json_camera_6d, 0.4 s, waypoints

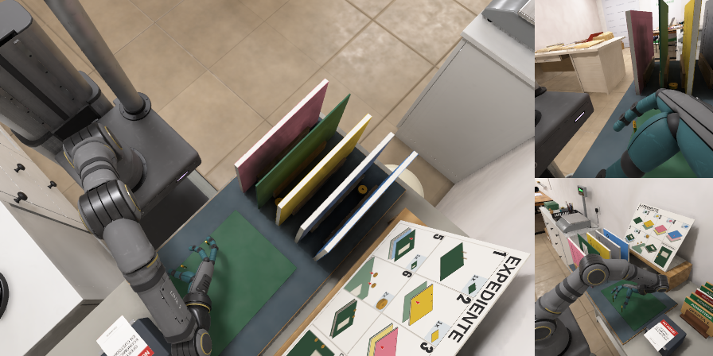R -186 183 893, -57 -37 73, 71 -68 21, 79, tips 13 -15 102, 18 54 105, 3 100 103. Base. Camera 1833, 0 -30 -95
{"arm": {"position": [-0.186, 0.183, 0.893], "rotation": [-0.417, -0.638, -0.648, 0.706, -0.676, 0.211], "gripper": 0.079, "thumb": [0.013, -0.015, 0.102], "index": [0.018, 0.054, 0.105], "middle": [0.003, 0.100, 0.103]}, "base": [0.000, 0.000, 0.000]}

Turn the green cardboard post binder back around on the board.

{"arm": {"position": [-0.196, 0.191, 0.942], "rotation": [-0.344, -0.587, -0.733, 0.707, -0.675, 0.209], "gripper": 0.079, "thumb": [0.013, -0.014, 0.101], "index": [0.018, 0.054, 0.105], "middle": [0.003, 0.100, 0.103]}, "base": [0.000, 0.000, 0.000]}
